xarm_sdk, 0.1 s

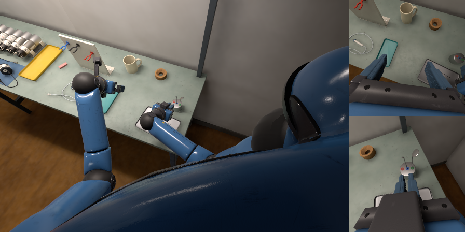R 496 -190 127, 46 -62 -63, -81 -59 -1, 10. L 620 44 280, 52 -22 -82, -55 -82 -13, 94. Camera 87 -26 900, 40 -18 -90, -41 -91 0
right.set_servo_cartesian([495.9, -189.6, 126.9, -179.5, -51.1, -54.1])
right.set_gripper_position(93)
left.set_servo_cartesian([620.2, 44.2, 279.6, -171.2, -33.5, -38.9])
left.set_gripper_position(850)

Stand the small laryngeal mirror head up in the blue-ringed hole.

right.set_servo_cartesian([478.0, -165.4, 150.4, -179.7, -51.1, -54.2])
right.set_gripper_position(205)
left.set_servo_cartesian([620.1, 44.2, 279.7, -171.1, -33.5, -38.9])
